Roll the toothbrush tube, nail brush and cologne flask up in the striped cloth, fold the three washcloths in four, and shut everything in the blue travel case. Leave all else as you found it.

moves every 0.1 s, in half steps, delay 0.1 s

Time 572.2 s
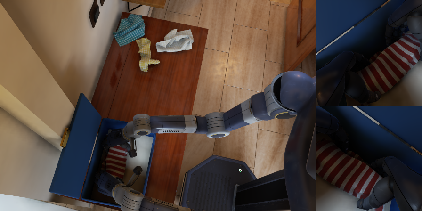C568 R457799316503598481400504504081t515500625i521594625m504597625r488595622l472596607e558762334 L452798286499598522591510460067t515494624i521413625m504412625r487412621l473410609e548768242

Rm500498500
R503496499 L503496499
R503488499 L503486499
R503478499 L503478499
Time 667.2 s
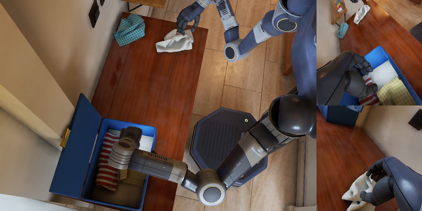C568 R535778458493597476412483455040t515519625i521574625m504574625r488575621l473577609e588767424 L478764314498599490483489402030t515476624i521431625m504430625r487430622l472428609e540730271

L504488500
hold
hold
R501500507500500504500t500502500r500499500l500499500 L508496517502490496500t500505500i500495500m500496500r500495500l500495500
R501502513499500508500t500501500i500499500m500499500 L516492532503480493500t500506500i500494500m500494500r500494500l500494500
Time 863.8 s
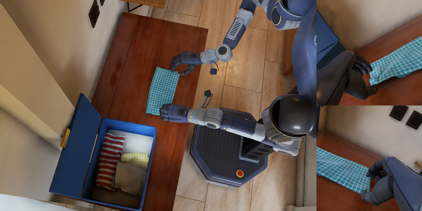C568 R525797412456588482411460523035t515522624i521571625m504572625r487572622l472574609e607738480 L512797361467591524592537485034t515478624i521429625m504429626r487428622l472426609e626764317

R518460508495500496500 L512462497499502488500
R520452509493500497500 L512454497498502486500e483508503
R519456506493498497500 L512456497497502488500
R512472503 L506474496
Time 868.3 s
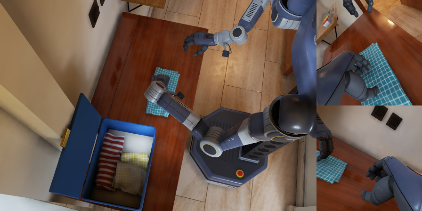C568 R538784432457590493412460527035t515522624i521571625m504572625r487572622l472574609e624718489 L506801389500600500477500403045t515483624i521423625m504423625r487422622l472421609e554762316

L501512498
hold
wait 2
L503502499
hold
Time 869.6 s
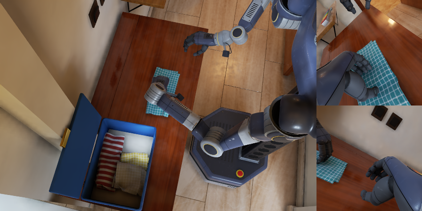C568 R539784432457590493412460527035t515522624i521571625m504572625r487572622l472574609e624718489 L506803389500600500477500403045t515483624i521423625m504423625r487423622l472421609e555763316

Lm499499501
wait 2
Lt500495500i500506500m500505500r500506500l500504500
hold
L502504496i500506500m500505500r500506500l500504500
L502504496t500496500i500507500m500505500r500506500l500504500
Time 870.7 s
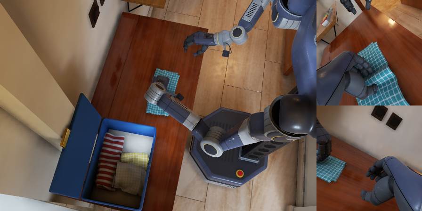C568 R539784432457590493412460527035t515522624i521571625m504572625r487572622l472574609e624718489 L506803389500600500477500403028t515476624i521434625m504433625r487435622l472429609e555763317

Lt500496500m500505500r500506500l500505500
Lt500495500i500505500m500505500r500506499l500506500
Lt500495500i500507500m500505500r500506499l500506500
Lt500495500m500505500r500506500l500506500
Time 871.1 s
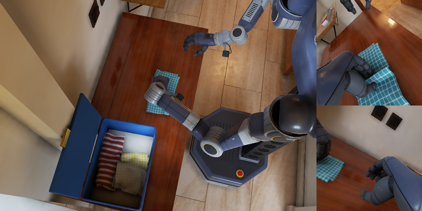C568 R539784432457590493412460527035t515522624i521571625m504572625r487572622l472574609e624718489 L506803389500600500477500403017t515472624i521440626m504439625r487442622l472436609e555763317

Lt500495500i500507500m500505500r500505500l500506500
Lt500495500i500508499m500505500r500505500l500506500
Lt500495500i500508499m500505500r500506500l500506500
Lt500494500i500507498m500506500r500505500l500506500
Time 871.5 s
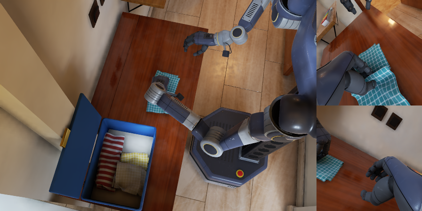C568 R539784432457590493412460527035t515522624i521571625m504572625r487572622l472574609e624718489 L506803389500600500477500403006t515467625i521447626m504445626r487449622l472443610e555763317

Lt500493500m500506500l500506500
Lt500497499i500502499m500506499l501505500
L502504496t500489497i500505498m500503498
Lt502476491i499512495m501506496
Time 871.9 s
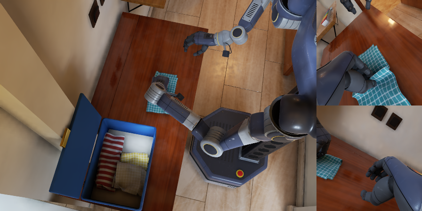C568 R539784432457590493412460527035t515522624i521571625m504572625r487572622l472574609e624718489 L506803389500600500477500403001t515467626i521452625m504450626r487453622l472450610e555763317

Lt503465485i498516492m501508495
Lt504463484i497517492m501508496
hold
Lt504465484
hold
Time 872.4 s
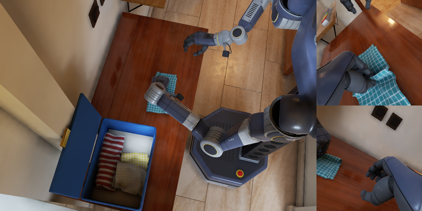C568 R539784432457590493412460527035t515522624i521571625m504572625r487572622l472574609e624718489 L505803389500600500477500403000t515465625i521451625m504451625r487453622l473451610e555763316

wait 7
L503506499
hold
hold
hold
hold
hold
hold
L503504497
hold
hold
hold
hold
hold
hold
L503496499
L503486497
L503478499
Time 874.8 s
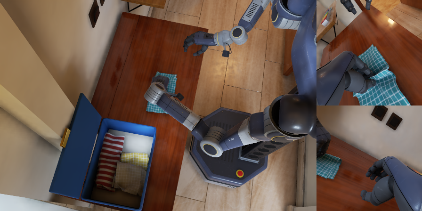C568 R538784432457590493412460527035t515522624i521571625m504572625r487572622l472574609e624718489 L506802389500600499477499403000t515465625i521451625m504451625r487453622l473451610e555763316

L501474498
L502474496
L500474496
L500468496
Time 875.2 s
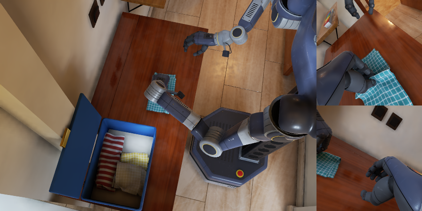C568 R539784432457590493412460527035t515522624i521571625m504572625r487572622l472574609e624718489 L506797388500600500477500403000t515465625i521451625m504451625r487453622l473451610e554762316

L501462498501500498500
L501460498
L501458498
L499458497
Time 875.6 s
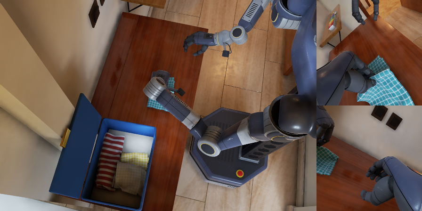C568 R538784432457590493412460527035t515522624i521571625m504572625r487572622l472574609e624718489 L505789388501600500477500403000t515465625i521451625m504451625r487453622l473451610e552761317

L502460496
L502460496
L501458498
L501458498
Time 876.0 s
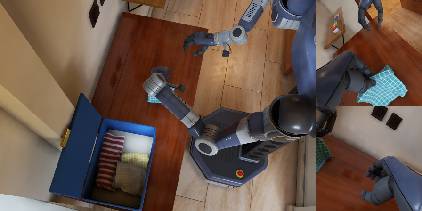C568 R538784432457590493412460527035t515522624i521571625m504572625r487572622l472574609e624718489 L505780388501600500477500403000t515465625i521451625m504451625r487453622l473451610e549759317

L501462498
L501478498
L502492496
hold
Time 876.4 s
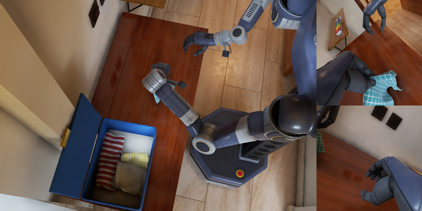C568 R538784432457590493412460527035t515522624i521571625m504572625r487572622l472574609e624718489 L505774388501600500477500403000t515465625i521451625m504451625r487453622l473451610e546757318

hold
hold
hold
hold
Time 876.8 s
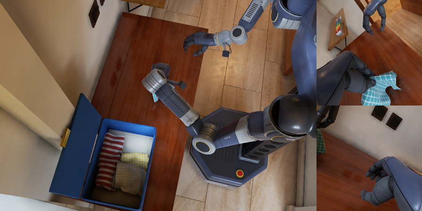C568 R538784432457590493412460527035t515522624i521571625m504572625r487572622l472574609e624718489 L505774388501600500477500403000t515465625i521451625m504451625r487453622l473451610e546757318

hold
hold
hold
hold
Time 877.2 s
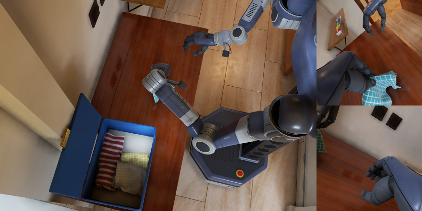C568 R538784432457590493412460527035t515522624i521571625m504572625r487572622l472574609e624718489 L505774388501600500477500403000t515465625i521451625m504451625r487453622l473451610e546757318

hold
hold
hold
hold
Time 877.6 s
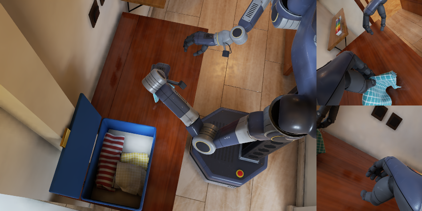C568 R538784432457590493412460527035t515522624i521571625m504572625r487572622l472574609e624718489 L505774388501600500477500403000t515465625i521451625m504451625r487453622l473451610e546757318

hold
L494476484499498502500
L486452472497498503500
L484444467495500502500
L485446465495500502500
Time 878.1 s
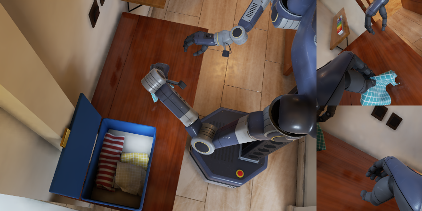C568 R538784432457590493412460527035t515522624i521571625m504572625r487572622l472574609e624718489 L503769385500600499478499402000t515465625i521451625m504451625r487453622l473451610e544755317

L485446465497498503500
L484446467497498503500
L484446467496498500500e467466485
L485448465496500500500e463460470
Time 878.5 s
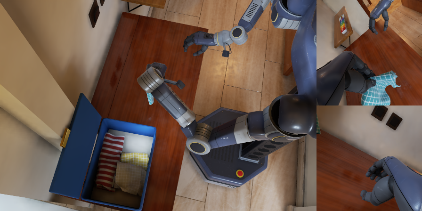C568 R538784432457590493412460527035t515522624i521571625m504572625r487572622l472574609e624718489 L499757378498600496479495402000t515465625i521451625m504451625r487453622l473451610e538750316

L482460457495500502500e470460455
R501498498 L478472446495498502500e477462444
L476478441497498503500e483464440
L479478440497500501500e485462441
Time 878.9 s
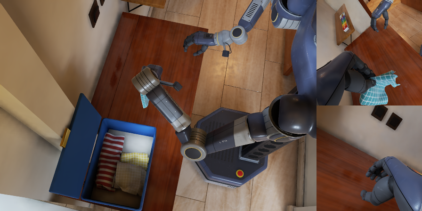C568 R538784432457590493412460527035t515522624i521571625m504572625r487572622l472574609e624718489 L495748368497600492480491402000t515465625i521451625m504451625r487453622l473451610e531741307

L478476442497500501500e487456441
L478476442495498502500e491454443
L478476442495498502500e494452445
L478478442497498503500e499452445
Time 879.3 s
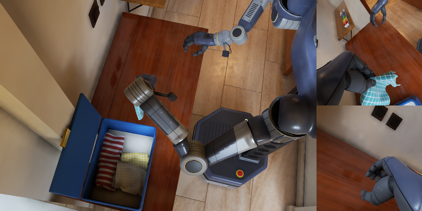C568 R538784432457590493412460527035t515522624i521571625m504572625r487572622l472574609e624718489 L489743355495599489481488403000t515465625i521451625m504451625r487453622l473451610e529732293

L479488435497498503500e504454443
L480496427495500502500e509466451
L479498425e512474459
L479500425497498503500e515472458
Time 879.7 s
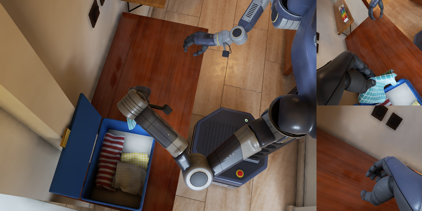C568 R538784432457590493412460527035t515522624i521571625m504572625r487572622l472574609e624718489 L484740341494599485482484403000t515465625i521451625m504451625r487453622l473451610e530723281

L479500425495498502500e515474463
L479498425495498502500
L478498427495498502500
L480498432
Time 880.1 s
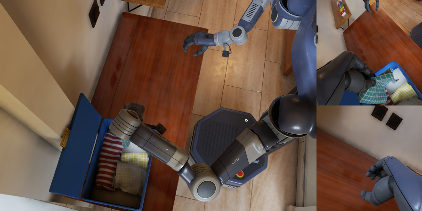C568 R538784432457590493412460527035t515522624i521571625m504572625r487572622l472574609e624718489 L479740324493598482484481403000t515464625i521451625m504451625r487453622l473451610e533718273

L490498458497500501500
L499500487
L502500501499500502500
hold
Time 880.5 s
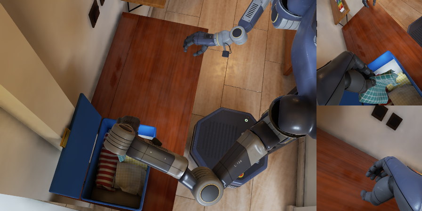C568 R538784432457590493412460527035t515522624i521571625m504572625r487572622l472574609e624718489 L476740314492598480484479403000t515464625i521451625m504451625r487453622l473451610e534716271

hold
hold
hold
hold
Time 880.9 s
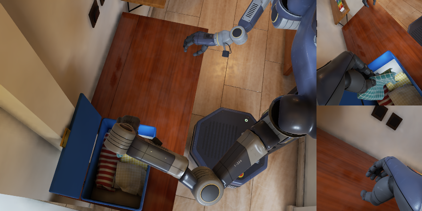C568 R538784432457590493412460527035t515522624i521571625m504572625r487572622l472574609e624718489 L476740314492598480484479403000t515464625i521451625m504451625r487453622l473451610e534716271

hold
hold
L503498499
hold
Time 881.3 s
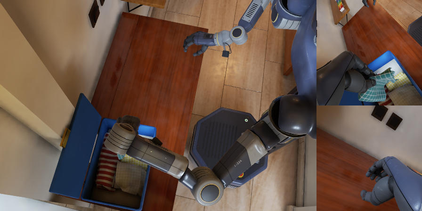C568 R538784432457590493412460527035t515522624i521571625m504572625r487572622l472574609e624718489 L476740314492598480484479403000t515464625i521451625m504451625r487453622l473451610e534716271

hold
hold
hold
hold
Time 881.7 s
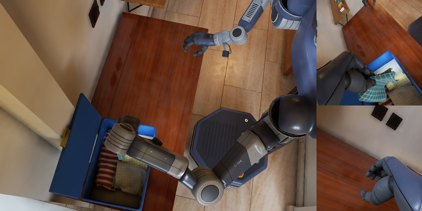C568 R538784432457590493412460527035t515522624i521571625m504572625r487572622l472574609e624718489 L476740314492598480484479403000t515464625i521451625m504451625r487453622l473451610e534716271

hold
hold
hold
hold
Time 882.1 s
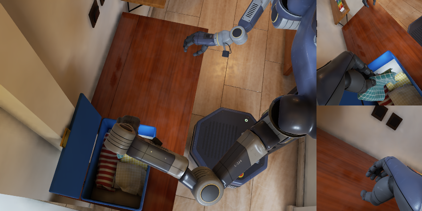C568 R538784432457590493412460527035t515522624i521571625m504572625r487572622l472574609e624718489 L476740314492598480484479403000t515464625i521451625m504451625r487453622l473451610e534716271

hold
hold
hold
hold
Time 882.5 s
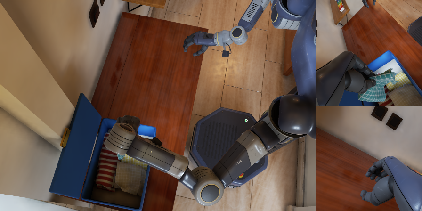C568 R538784432457590493412460527035t515522624i521571625m504572625r487572622l472574609e624718489 L476740314492598480484479403000t515464625i521451625m504451625r487453622l473451610e534716271

hold
hold
hold
hold
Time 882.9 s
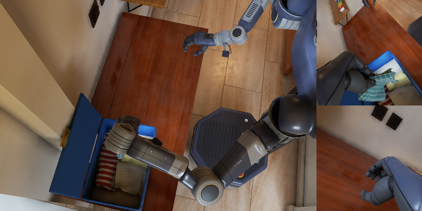C568 R538784432457590493412460527035t515522624i521571625m504572625r487572622l472574609e624718489 L476740314492598480484479403000t515464625i521451625m504451625r487453622l473451610e534716271

hold
L496508474
L492518450
L490522440497500501500
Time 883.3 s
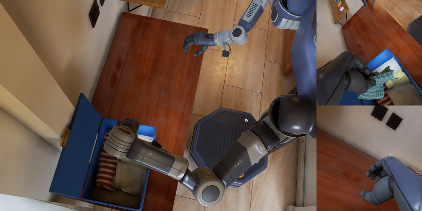C568 R538784432457590493412460527035t515522624i521571625m504572625r487572622l472574609e624718489 L475741310492598480484479403000t515464625i521451625m504451625r487453622l473451610e535717270

L488522440e508492486
L489520442
L488522444
L490530449497500501500
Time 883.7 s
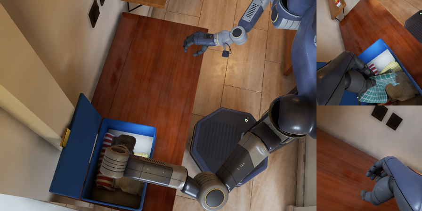C568 R538784432457590493412460527035t515522624i521571625m504572625r487572622l472574609e624718489 L472747297492597479484478404000t515464625i521451625m504451625r487453622l473451610e537716267

L493536453496500500500
L494538455496500500500
L491538456
L492540455497500501500
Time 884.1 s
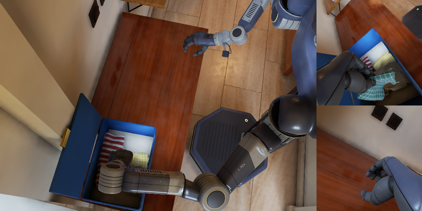C568 R538784432457590493412460527035t515522624i521571625m504572625r487572622l472574609e624718489 L469755287492597477484476404000t515464625i521451625m504451625r487453622l473451610e538717266

L494538460497500503500
L498532479
L503526499497500501500
L504524506
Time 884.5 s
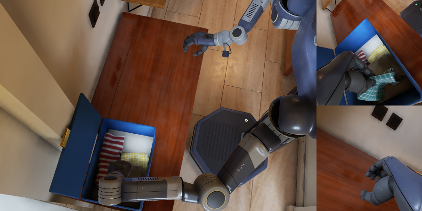C568 R538784432457590493412460527035t515522624i521571625m504572625r487572622l472574609e624718489 L468763280491597476485475405000t515464625i521451625m504451625r487453622l473451610e539719266

L503522508497500501500e502506501
L503522508
L504522506
L506520511497500501500
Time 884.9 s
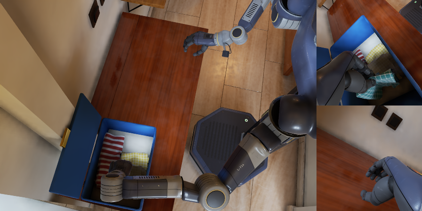C568 R538784432457590493412460527035t515522624i521571625m504572625r487572622l472574609e624718489 L468769281491596474485473405000t515464625i521451625m504451625r487453622l473451610e540721266

L507514519
L507512523
L506512520498500499500
L505508513
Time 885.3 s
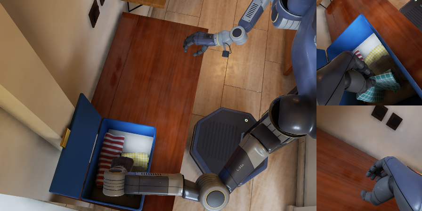C568 R538784432457590493412460527035t515522624i521571625m504572625r487572622l472574609e624718489 L469772285490596473485472405000t515464625i521451625m504451625r487453622l473451610e541724267

hold
hold
hold
L504498502
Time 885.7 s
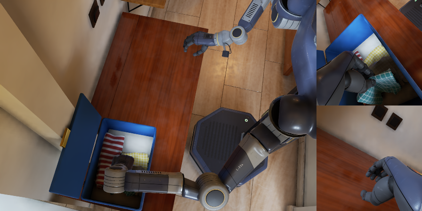C568 R538784432457590493412460527035t515522624i521571625m504572625r487572622l472574609e624718489 L469773286491596472484471406000t515464625i521451625m504451625r487453622l473451610e541725268

L507504514497500501500
L510512526
L510514531495500502500
L512514532495498502500
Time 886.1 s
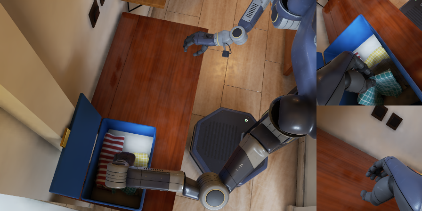C568 R538784432457590493412460527035t515522624i521571625m504572625r487572622l472574609e624718489 L470775290490595471485469406000t515464625i521451625m504451625r487453622l473451610e541727268

L512518532495498502500
L511522534495500502500
L511522534493500501500e499508506
L510522531494500499500
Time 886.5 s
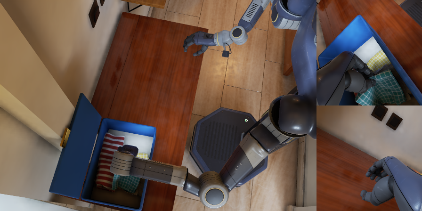C568 R538784432457590493412460527035t515522624i521571625m504572625r487572622l472574609e624718489 L472780297489593466486465408000t515464625i521451625m504451625r487453622l473451610e543731269

L509524528496500500500
L510526526497500501500
L510524526497500503500
L508524526495500502500
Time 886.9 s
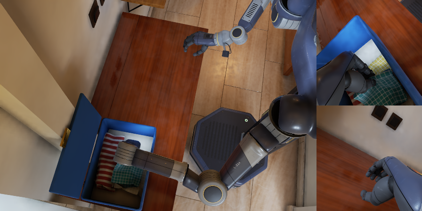C568 R538784432457590493412460527035t515522624i521571625m504572625r487572622l472574609e624718489 L474785303489592463486461409000t515464625i521451625m504451625r487453622l473451610e543733271

L506522520496500500500
L506520516496500500500
L507520514496500500500
L505518513497500501500
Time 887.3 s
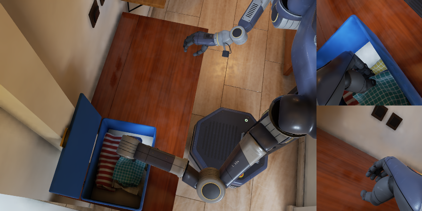C568 R538784432457590493412460527035t515522624i521571625m504572625r487572622l472574609e624718489 L475790308489591459486458410000t515464625i521451625m504451625r487453622l473451610e543736273

L503510508497500501500
hold
hold
hold
